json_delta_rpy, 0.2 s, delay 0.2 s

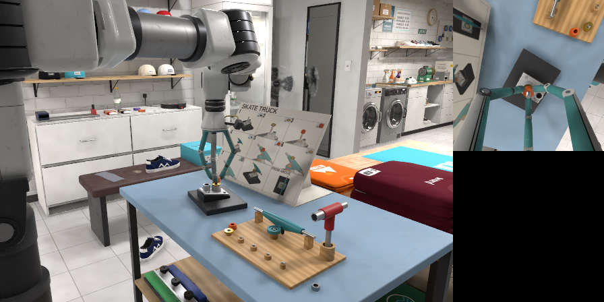R 555 194 84, 0 0 -100, -99 14 0, 19, tips 0 -16 199, 14 8 199, -14 8 199. Base. Camera 28 -695 437, 52 82 -25, 84 -54 0

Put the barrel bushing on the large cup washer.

{"arm": {"position": {"x": 0.2, "y": 0.1, "z": -1.0}, "grip": 0.06, "thumb": {"thumb_x": 0.0, "thumb_y": -6.4, "thumb_z": 1.7}, "index": {"index_x": 6.9, "index_y": 4.1, "index_z": 2.6}, "middle": {"middle_x": -7.1, "middle_y": 4.3, "middle_z": 2.7}}}
